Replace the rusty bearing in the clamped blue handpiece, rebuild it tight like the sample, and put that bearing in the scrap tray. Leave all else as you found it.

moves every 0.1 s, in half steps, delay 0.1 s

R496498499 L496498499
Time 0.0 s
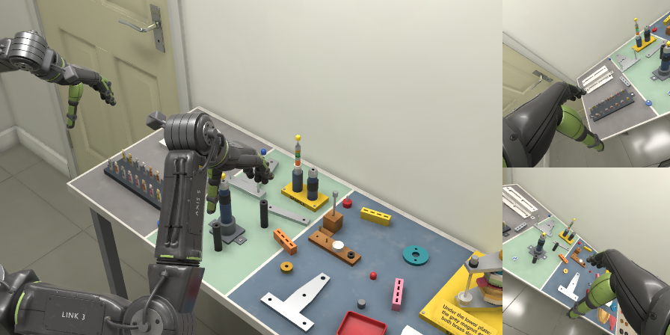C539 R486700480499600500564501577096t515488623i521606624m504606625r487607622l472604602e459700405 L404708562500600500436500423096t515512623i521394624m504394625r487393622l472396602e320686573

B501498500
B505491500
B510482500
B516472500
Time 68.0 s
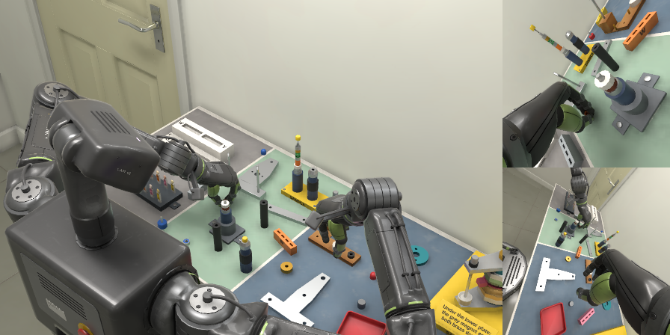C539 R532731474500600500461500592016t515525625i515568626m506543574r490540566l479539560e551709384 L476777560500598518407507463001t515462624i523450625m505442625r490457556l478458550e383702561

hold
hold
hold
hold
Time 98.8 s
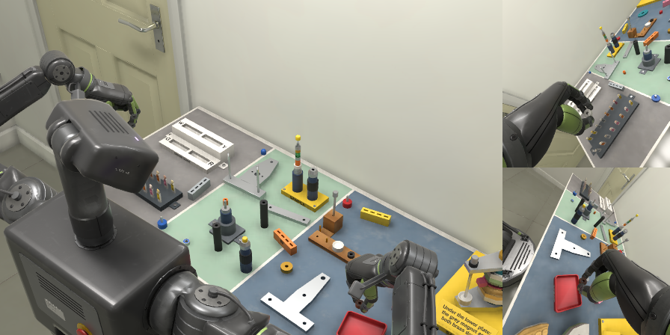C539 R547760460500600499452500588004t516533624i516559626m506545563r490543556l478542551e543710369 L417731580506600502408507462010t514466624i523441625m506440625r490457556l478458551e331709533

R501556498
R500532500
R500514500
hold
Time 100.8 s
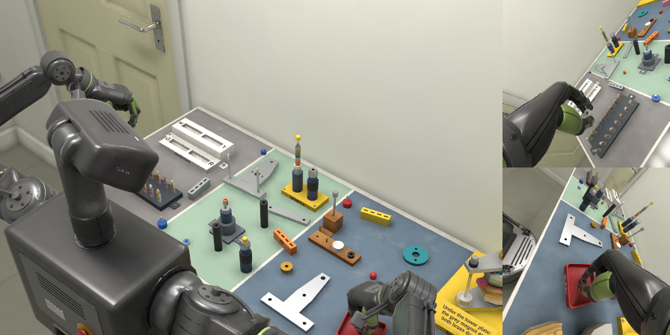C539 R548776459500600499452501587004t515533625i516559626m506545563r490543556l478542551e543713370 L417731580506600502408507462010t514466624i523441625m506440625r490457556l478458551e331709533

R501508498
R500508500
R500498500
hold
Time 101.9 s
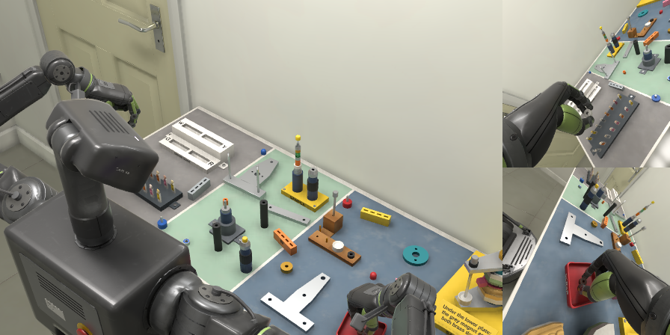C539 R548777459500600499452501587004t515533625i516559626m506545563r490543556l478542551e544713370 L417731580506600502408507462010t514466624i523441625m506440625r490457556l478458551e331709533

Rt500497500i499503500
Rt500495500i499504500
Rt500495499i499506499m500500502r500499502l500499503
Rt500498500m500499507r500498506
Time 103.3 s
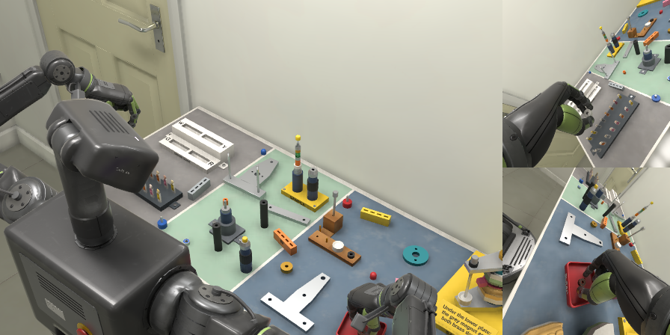C539 R548777459500600500452500587012t515528624i515566626m507543574r490540565l478539559e543713370 L417731580506600502408507462010t514466624i523441625m506440625r490457556l478458551e331709533

R500478500
R501456498
R501436498
R500416500
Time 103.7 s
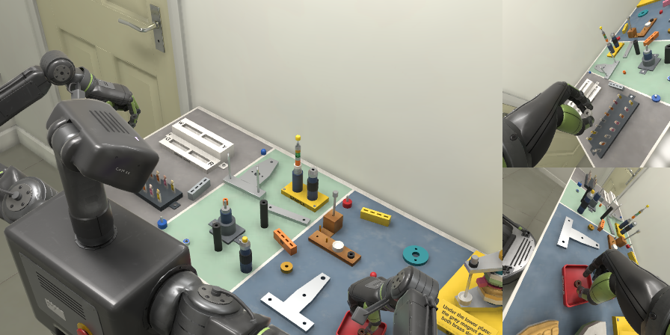C539 R548771459500600500452500587012t515528624i515566626m507543574r490540566l478539559e543712369 L417731580506600502408507462010t514466624i523441625m506440625r490457556l478458551e331709533

R498406499
R500410500
R500424500498500499500
R500444500
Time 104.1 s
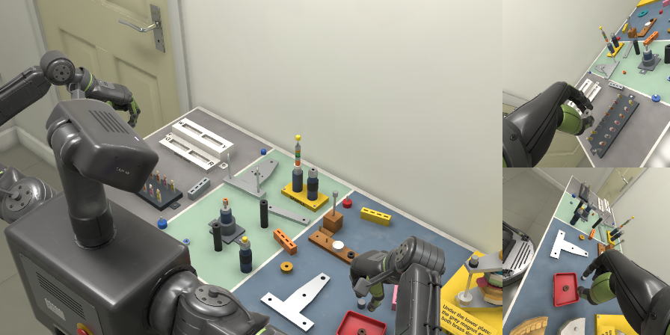C539 R548752459500600500452500587012t515528624i515566626m507543574r490540566l478539559e543710368 L417731580506600502408507462010t514466624i523441625m506440625r490457556l478458551e331709533

R500464500
R500484500
hold
hold
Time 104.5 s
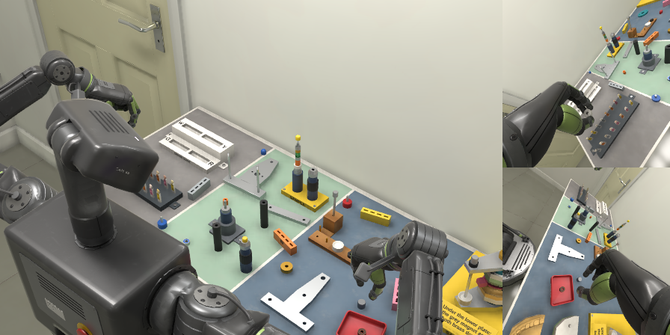C539 R548745459500600499452501587012t515528624i515566626m507543574r490540566l478539559e543709370 L417731580506600502408507462010t514466624i523441625m506440625r490457556l478458551e331709533

Lt503488496
hold
hold
hold
Rt500499500i500501500
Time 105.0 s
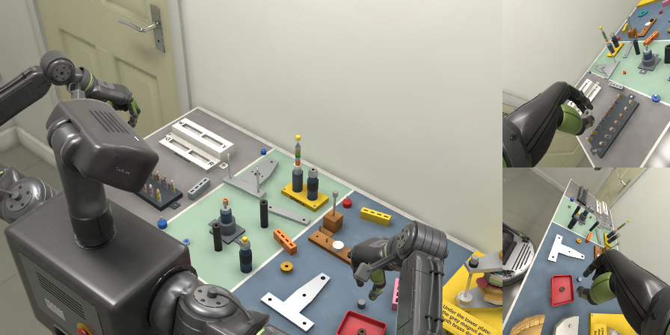C539 R548746459500600499451501587012t515528624i515566626m507543574r490540566l478539559e543709370 L417731580506600502408507462010t515466624i523441625m506440625r490457556l478458551e331709533

Rt500492502i499510502
Rt500478502i499525501
Rt500467500i500533499
Rt500468497i501529496
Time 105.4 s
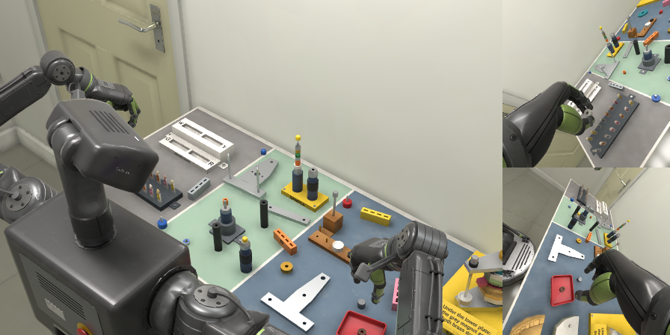C539 R548746459500600499451501587034t515514627i514583628m507543574r490540566l478539559e543709370 L417731580506600502408507462010t515466624i523441625m506440625r490457556l478458551e331709533

hold
hold
hold
Lt500488496i499508497
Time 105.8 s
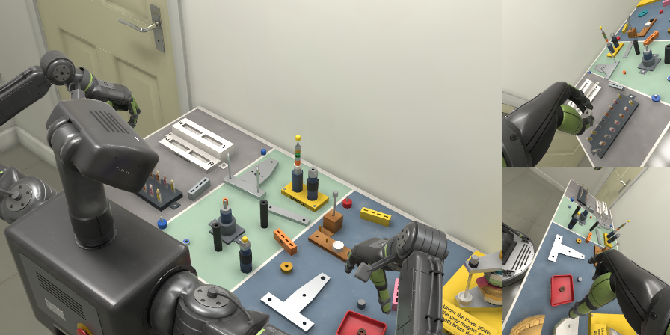C539 R548746459500600499451501587071t515488623i515605624m507543574r490540566l478539559e543709370 L417731580506600502408507462010t515466624i523441625m506440625r490457556l478458551e331709533

R497500503t500515501i500490501
R489500509t500516500i500488501
R473498519t500514497i500487500 Lt502487496m500506498
R454498532t500510492i500487489
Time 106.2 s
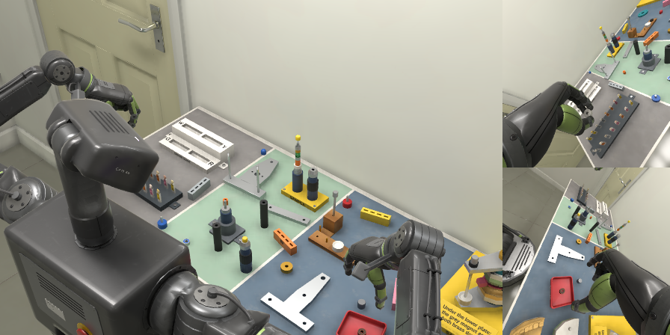C539 R546746461500600499451501587052t515502624i515594625m507543574r490540566l478539559e544710370 L417731580506600502408507462010t514466624i524442625m506440625r490457556l478458551e331709533

R436498545t501512485i501486483
R422498555t501510486i501489484
R416498560t501511490i501490492e528510559
R414500561t501510496i501491498
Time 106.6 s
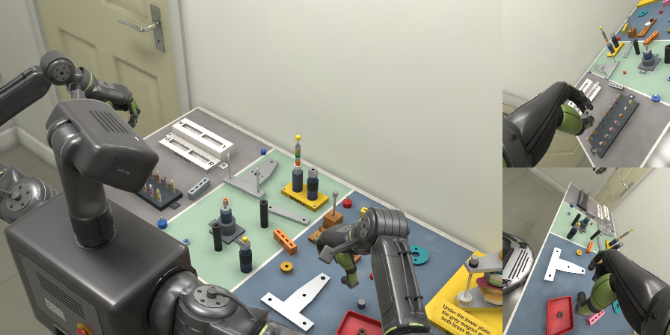C539 R532746471500600499451501587030t516516609i516577608m507543574r490540566l478539559e548712378 L417731580506600502408507462010t515466624i524442625m506440626r490457556l478458551e331709533

R414498561t501506499i501495500
R414500561i500497500
R414498561502500501500
R414498561
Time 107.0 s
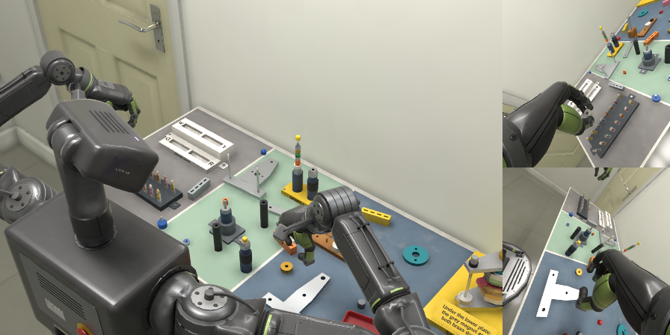C539 R513746485500600499451501587019t517523607i517570607m507543574r490540566l478539559e554715396 L417731580506600502408507462010t515466624i524442625m506440626r490457556l478458551e331709533

R414498559t499498500
R414498559t500501499i501497499m500500499r500500499l501500499
R414500559t500500499i500499500m499500500r500499500l501500500
R414500561t500503499i500497499m500500499r500500499l500500499e477494612
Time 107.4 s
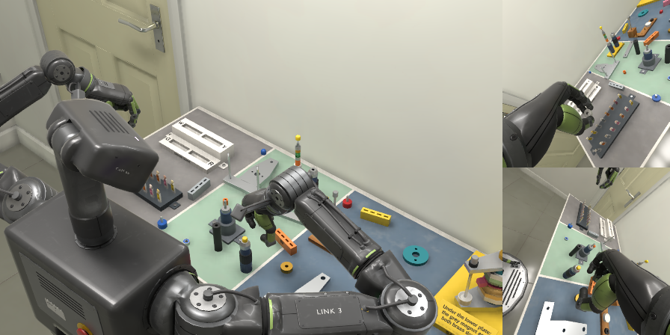C539 R495746499500600499451501587018t517523606i517568607m507543574r490540566l479539559e555716420 L417731580506600502408507462010t515466624i524442625m506440626r490457556l478458551e331709533

R414498559t500501501i499501501m500500501r500500501l500500501
R414496559t500501501
R414498559i500502501
R414498559
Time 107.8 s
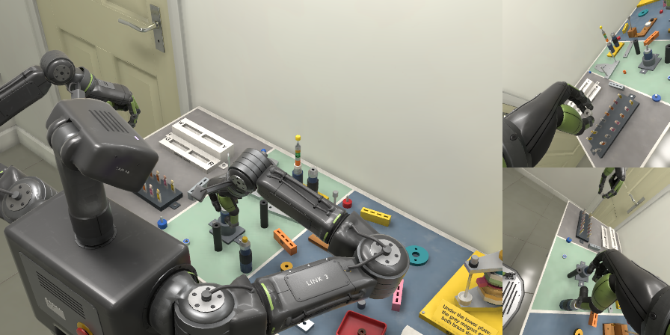C539 R476746513500600499451501587017t517524607i517569608m506543575r490540566l479539560e548715445 L417732581506600502408507462010t515466624i524442625m506440626r490457556l478458551e331709533

R417500556
R422502553m500500499
R436514545
R456534528
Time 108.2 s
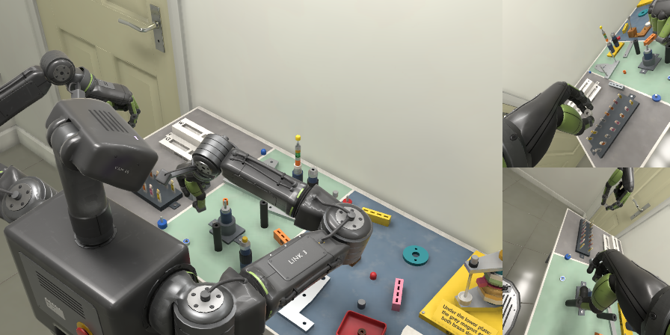C539 R459747526500600499451501587017t517525607i517569608m506544574r490540567l479539560e536714464 L417732581506600502408507462010t515466624i524442625m506440626r490457556l478458551e331709533

R475558513
R492582504e494542498
R498592499
R501586498
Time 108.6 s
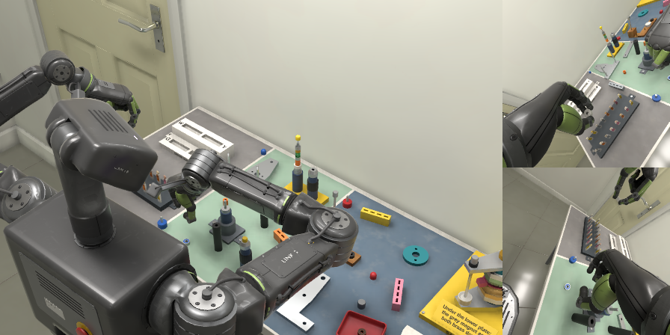C539 R454761530500600499451501587017t517525607i517569608m506543574r490540567l479539560e531720469 L417731580506600502408507462010t515466624i524442625m506440626r490457556l478458551e331709533

R501568498
R501544496
R501524496
hold
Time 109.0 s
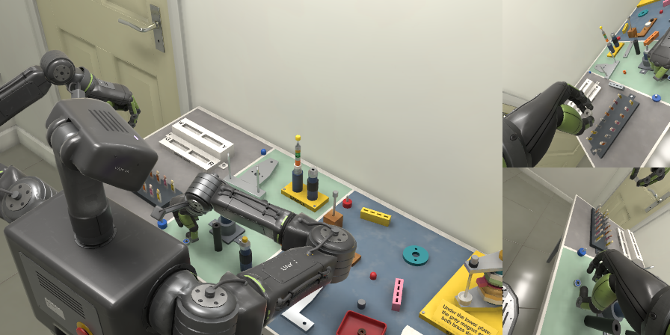C539 R454775530500600499451501587017t517525607i517569608m506543574r490540567l479539560e530729467 L417731581506600502408507462010t515466624i524442625m506440626r490457556l478458551e331709533

hold
hold
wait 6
R501496496
hold
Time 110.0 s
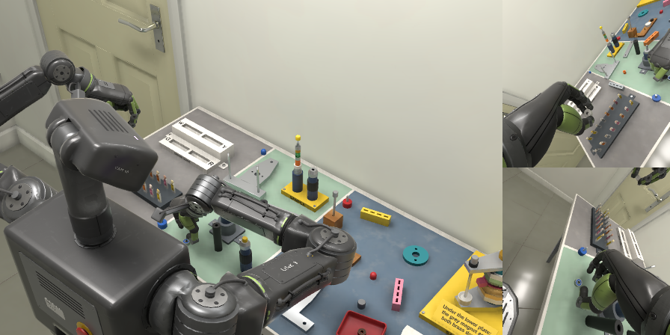C539 R454775530500600499451501587017t517525607i517569608m506543574r490540567l479539560e530730466 L417731580506600502408507462010t515466624i524442625m506440626r490457556l478458551e331709533

hold
hold
R499504496 Li498507498m500507497
R499512496
R499522496
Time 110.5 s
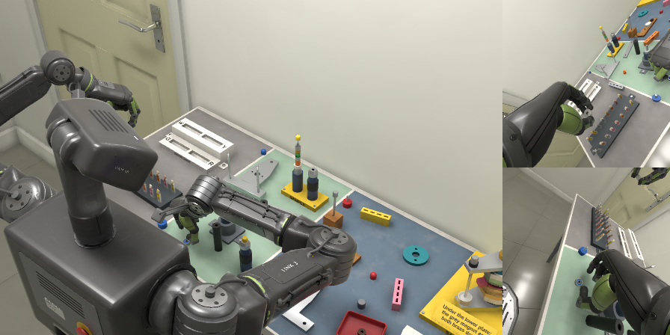C539 R454776529500600499451501587017t517525607i517569608m506543574r490540567l479539560e530730466 L417731581506600502408507462010t515466624i524441625m506440626r490457556l478458551e331709533

R501528496
R501526496
R501518498
hold
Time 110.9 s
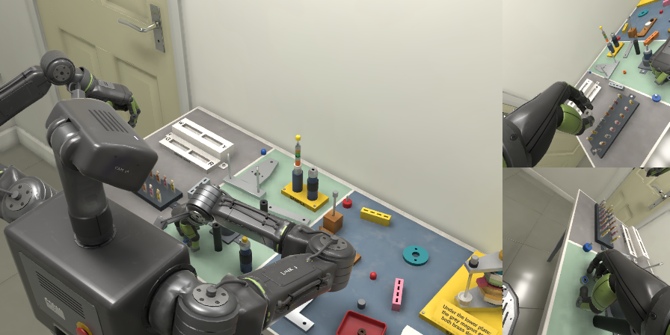C539 R454782529500600499451501587017t517525607i517569608m506543574r490540567l479539560e530734465 L417731580506600502408507462010t515466624i523441625m506440625r490457556l478458551e331709533

hold
hold
R499500496
hold
R501502498
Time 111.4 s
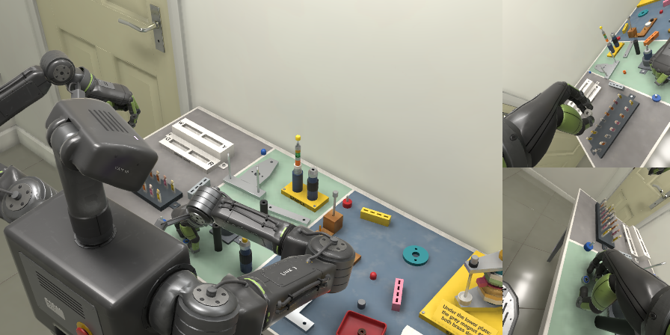C539 R454783529500600499451501587017t517525607i517569608m506543574r490540567l479539560e529734465 L417731580506600502408507462010t515466624i523441625m506440625r490457556l478458551e331709533

R501502498
R501504498
R501504498
R501502498
